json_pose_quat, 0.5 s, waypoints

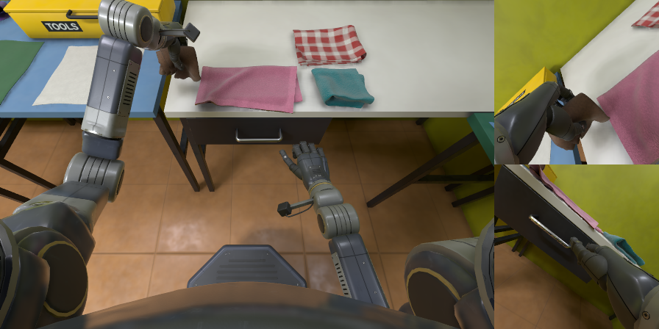R 404 -152 684, 46 5 -89, 88 9 46, 0, tips 65 95 80, 23 80 105, 5 84 111, -13 78 106, -32 69 91. L 647 180 868, 17 -2 -98, -98 9 -17, 24, tips 16 -27 124, 21 -65 125, 4 -65 126, -13 -60 122, -27 -61 109. Base. Head 0 62. Camera 97 0 1285, 47 0 -88, 0 -100 0
{"right": {"position": [0.404, -0.152, 0.684], "rotation": [0.158, 0.649, 0.723, 0.175], "gripper": 0.000, "thumb": [0.065, 0.095, 0.080], "index": [0.023, 0.080, 0.105], "middle": [0.005, 0.084, 0.111], "ring": [-0.013, 0.078, 0.106], "little": [-0.032, 0.069, 0.091]}, "left": {"position": [0.647, 0.180, 0.868], "rotation": [0.058, -0.671, 0.737, -0.065], "gripper": 0.024, "thumb": [0.016, -0.027, 0.124], "index": [0.021, -0.065, 0.125], "middle": [0.004, -0.065, 0.126], "ring": [-0.013, -0.060, 0.122], "little": [-0.027, -0.061, 0.109]}, "base": [0.000, 0.000, 0.000], "head": [-0.001, 1.083]}

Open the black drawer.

{"right": {"position": [0.444, -0.046, 0.688], "rotation": [0.326, 0.567, 0.654, 0.379], "middle": [0.004, 0.085, 0.112], "ring": [-0.013, 0.079, 0.106]}, "left": {"position": [0.647, 0.181, 0.868], "gripper": 0.021, "thumb": [0.015, -0.028, 0.124], "index": [0.021, -0.064, 0.125], "ring": [-0.012, -0.059, 0.122]}, "head": [-0.001, 1.081]}
